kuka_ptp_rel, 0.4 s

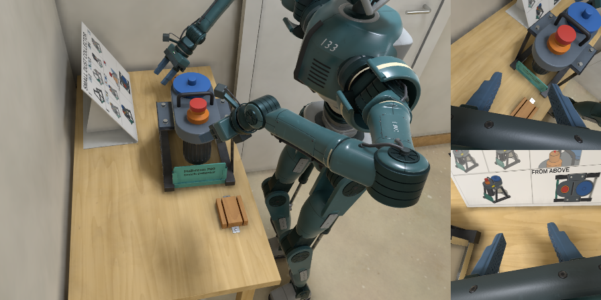R joints 89 75 -136 89 58 1 -147, 491 -457 127, 68 18 -72, 25 -97 0, 63. L joints 121 63 -122 131 -85 37 5, 409 123 368, 33 -57 -75, -87 -50 0, 71. Torso joints 495. Base. Camera 598 860 1084, -20 -67 -72, -97 22 6

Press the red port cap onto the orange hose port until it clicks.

END
